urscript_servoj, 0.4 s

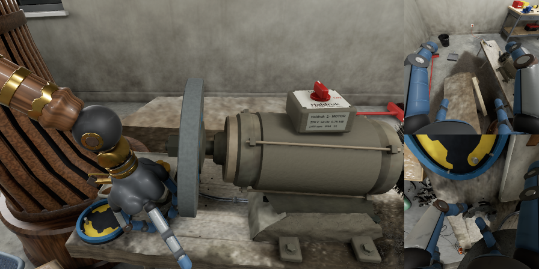R joints -47 -39 39 75 37 -33 -25, 271 -509 28, 26 1 -96, 94 22 26, 34, tips 0 -27 179, 144 0 159, 0 27 178, -146 0 157. L joints 80 31 -74 134 57 -75 128, 641 195 725, 66 -56 -50, -13 -74 66, 195, tips 0 110 179, 110 0 179, 0 -110 179, -110 0 179. Torso joints 417. Base. Camera 268 -933 511, 23 82 -52, 95 -30 -5
servoj([-0.8146, -0.6742, 0.6812, 1.3058, 0.6414, -0.5758, -0.4354]) # right
rq_move(210) # right
set_thumb([0.000, -0.027, 0.179]) # right
set_index([0.144, 0.000, 0.159]) # right
set_middle([0.000, 0.027, 0.178]) # right
set_ring([-0.146, 0.000, 0.157]) # right
servoj([1.4015, 0.5370, -1.2992, 2.3329, 0.9995, -1.3085, 2.2404]) # left
rq_move(0) # left
set_thumb([0.000, 0.110, 0.179]) # left
set_index([0.110, 0.000, 0.179]) # left
set_middle([0.000, -0.110, 0.179]) # left
set_ring([-0.110, 0.000, 0.179]) # left
set_torso([0.417])
set_base([0.000, 0.000, 0.0000])

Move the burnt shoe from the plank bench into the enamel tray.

rq_move(230) # right
set_thumb([0.000, -0.019, 0.179]) # right
set_index([0.146, 0.000, 0.158]) # right
set_middle([0.000, 0.018, 0.179]) # right
set_ring([-0.145, 0.000, 0.158]) # right
set_base([0.000, 0.000, 0.0003])
